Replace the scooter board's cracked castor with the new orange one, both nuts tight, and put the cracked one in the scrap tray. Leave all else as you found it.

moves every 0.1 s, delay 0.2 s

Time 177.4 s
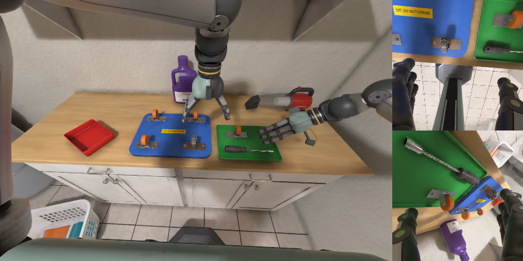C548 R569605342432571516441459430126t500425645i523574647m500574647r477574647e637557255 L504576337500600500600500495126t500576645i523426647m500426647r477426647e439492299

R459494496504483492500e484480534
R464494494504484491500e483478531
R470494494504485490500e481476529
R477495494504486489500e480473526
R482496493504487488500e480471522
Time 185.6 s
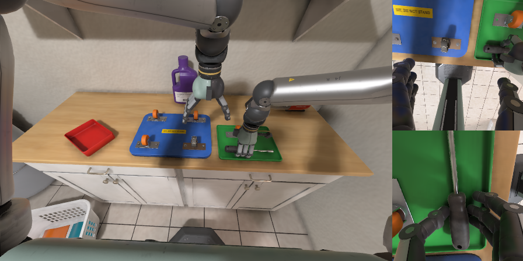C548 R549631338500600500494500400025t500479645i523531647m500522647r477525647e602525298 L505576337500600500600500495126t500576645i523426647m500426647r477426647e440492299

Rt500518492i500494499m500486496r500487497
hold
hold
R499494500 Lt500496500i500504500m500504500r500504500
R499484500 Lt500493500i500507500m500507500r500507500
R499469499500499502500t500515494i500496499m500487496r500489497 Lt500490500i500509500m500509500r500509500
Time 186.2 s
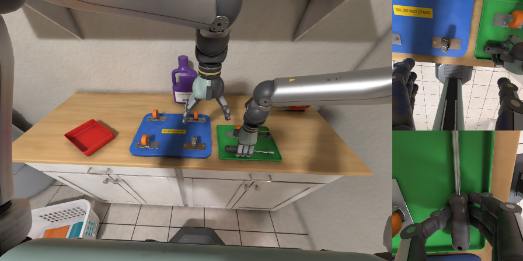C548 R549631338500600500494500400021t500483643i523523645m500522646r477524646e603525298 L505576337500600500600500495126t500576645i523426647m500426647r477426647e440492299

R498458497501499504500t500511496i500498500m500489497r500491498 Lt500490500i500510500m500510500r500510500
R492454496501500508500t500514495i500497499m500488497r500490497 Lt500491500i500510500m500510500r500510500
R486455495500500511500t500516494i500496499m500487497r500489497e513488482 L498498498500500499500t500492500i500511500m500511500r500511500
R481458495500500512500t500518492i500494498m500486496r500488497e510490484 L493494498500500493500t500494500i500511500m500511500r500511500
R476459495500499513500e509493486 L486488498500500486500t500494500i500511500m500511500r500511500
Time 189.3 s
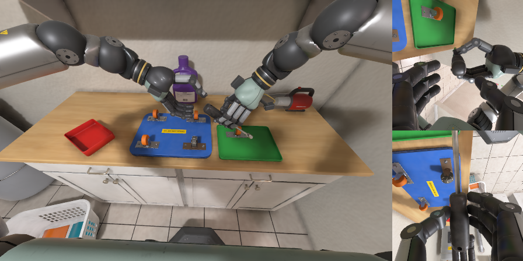C548 R518574332447585502495500400021t500483644i523523645m500521647r477523646e616517280 L496559333584554496554416497055t500537644i523464646m500464646r477464646e372528289

L525513498e515500516
L520512497e513502514
L514508497e509502510
L507504498e505500505
Rt500518493i500494498r500487496
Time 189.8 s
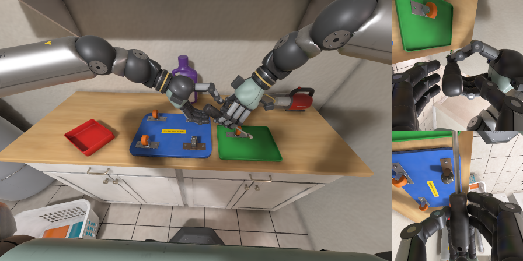C548 R518574332447585502495500400021t500483644i523523645m500521647r477523646e616517280 L509565332584554496554416498055t500537644i523464646m500464646r477464646e379528297

hold
Lt500499500i500502500m500502500r500502500
Lt500496500i500505500m500505500r500505500
hold
Lt500496500i500505500m500505500r500505500
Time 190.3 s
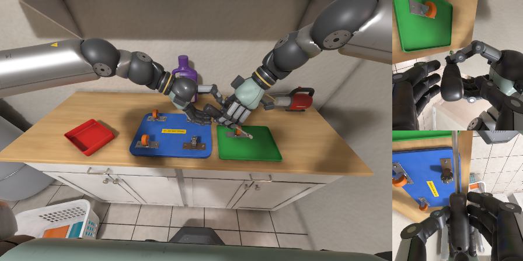C548 R518574332447585502495500400021t500482644i523523645m500521647r477523646e616517280 L510566332584553496553415498054t500537644i523465647m500465647r477465647e380528298

Lt500496500i500505500m500505500r500505500
Lt500496500i500505500m500505500r500505500
Lt500496500i500505500m500499500r500505500
Lt500496500i500505500m500499500r500505500
Lt500496500i500505500r500505500
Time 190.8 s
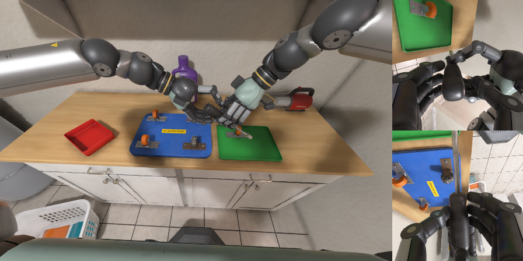C548 R518574332447585502495500400021t500482644i523523645m500521647r477523646e616517280 L510566332584553496553416498043t500531645i523473647m500471647r477473647e380528298

Lt500496500i500505500r500501500
Lt500496500i500505500r500500499
Lt500496501i500505500
Lt500496500i500505500
Lt500496500i500505500
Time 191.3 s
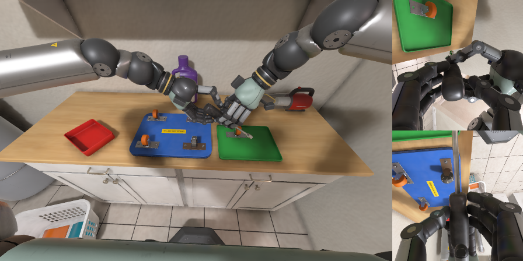C548 R518574332447585502495500400021t500482644i523522645m500521646r477522646e616517280 L510566332584554496553416498039t500526645i523480647m500469647r477474647e380528298

Lt500495500i500505500r500499500
Lt500495500i500505500
Lt500495500i500506500
Lt500495500i500506500
Lt500495500i500507499
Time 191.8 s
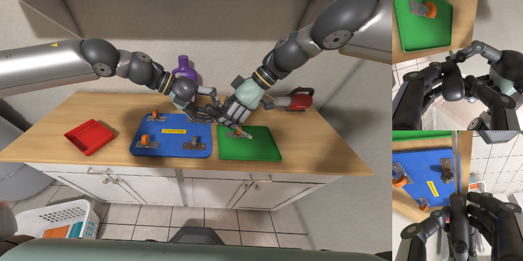C548 R518574332447585502495500400021t500482644i523522645m500521647r477523646e616517280 L510566332584553496553416498033t500520645i523485647m500469647r477473646e380528298

Lt500495500i500507499
Lt500495500i500507499
Lt500497499i500503499m500502500r500501500
Lt500489495i500507497m500507499r500506499
Lt500486493i500508496m500509498r500508499
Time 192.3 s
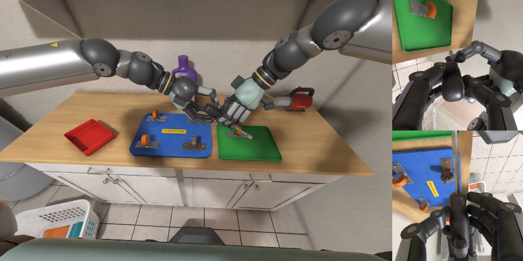C548 R518574332447585502495500400021t500482644i523522645m500521647r477523646e616517280 L510566332584553496553415498028t500515645i523491648m500469647r477473646e380528298

Li500508496
Lt500487494i500508497m500510498r500509498
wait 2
Lt500493498i500503499m500505499r500504499
Lt500500499i500499500m500500501r500499500
Lt500501500m500499500
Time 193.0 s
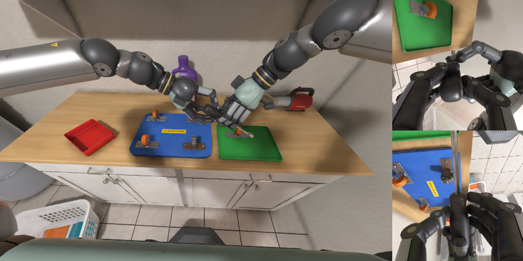C548 R518574332447585502496500400021t500482644i523522645m500521647r477523646e616516280 L510566332584554496554416498025t500512644i523494646m500470647r477474646e380528298

Li500498500r500499500
Lt500501500m500499500r500499500
Li500498500m500499500r500498500
Lt500505500i500494500m500495500r500495500
Lt500510500i500488500r500495500
Li500486500r500497500
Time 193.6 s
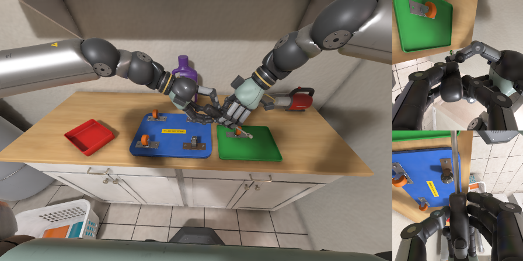C548 R518574332447585502496500400021t500482644i523522645m500521647r477523646e616517280 L510566332584553496553415497030t500515644i523492646m500468647r477472647e380528298

Lt500507501i500483500m500500499r500499500
Li500484500r500502500
Li500491500m500502500
Rt500518493m500484494 L500499498t500502500i500501500m500503500r500503500
L500499496i500505500r500503500
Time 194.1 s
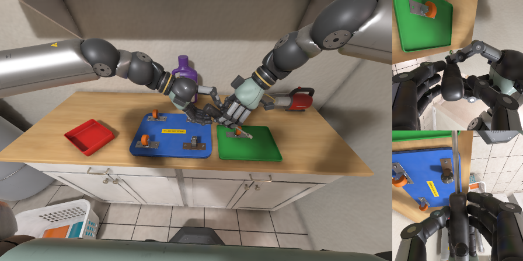C548 R518574332447585502495500400021t500482644i523522645m500521647r477523646e616517280 L510566332584553496553415498042t500524645i523471646m500465646r477469647e380528298

Lt500496500i500502500r500503500
Lt500495500i500503500m500505500r500505500
Lt500495500i500504500r500505500
Lt500495500m500505500r500505500
Lt500495500i500504500m500499500r500505500
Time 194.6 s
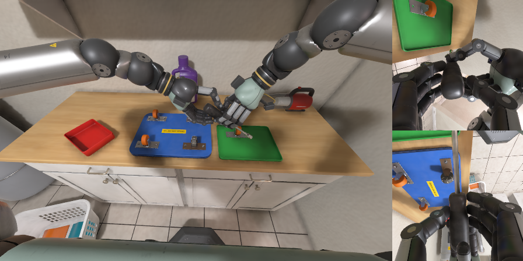C548 R518574332447585502495500400021t500482645i523522645m500520646r477522646e616517280 L510566331584553496553416498036t500522645i523474646m500469646r477474647e380528298

Lt500495500i500504500m500499500r500501500
Lt500495500i500499500r500499500
Rm500485495r500489497 Lt500495500r500499500
Lt500499500i500501500r500501500
Lt500495498i500506499m500504500r500506499
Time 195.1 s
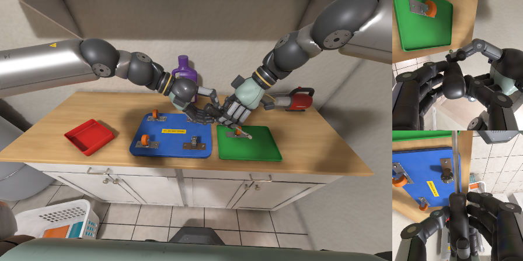C548 R518574332447585502495500400021t500482645i523522645m500520646r477522646e616517280 L510566331584554496553416498029t500516645i523477646m500470647r477476647e380528298

Lt500489495i500510498m500508499r500510498
Lt500485493i500511497m500509498r500512497
hold
Lt500485493i500511497m500509498r500512496
Lt500484493
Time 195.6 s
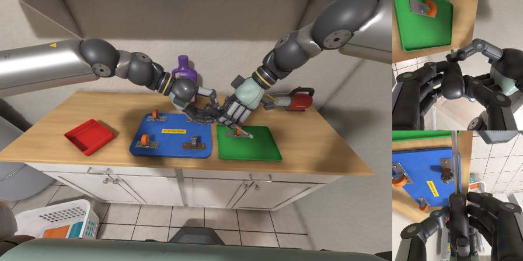C548 R518574332447585502495500400021t500482645i523522645m500520646r477522646e616517280 L510566331584554496554416498025t500514644i523478646m500471647r477477647e380528298

Lm500510498
Lr500512496
Lt500492497i500506499m500505499r500506498
Lt500501500i500501500m500500501r500501500
Li500499500m500499500r500499500
Lt500501500
Li500499500m500499500r500499500
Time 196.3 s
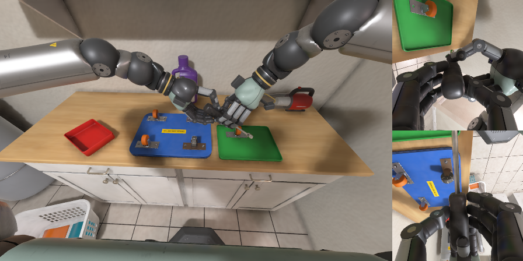C548 R518574332447585502495500400021t500482645i523522645m500520646r477522646e616517280 L510566331584554496554416498027t500515645i523478647m500471647r477476647e380528298

Lt500501500m500499500r500499500
Lt500505500i500495500m500495500r500495500
Lt500510500i500494500m500494500r500494500
Lt500511500i500494499r500496499
Li500498499m500499499r500500499
Li500501500m500502500r500503500
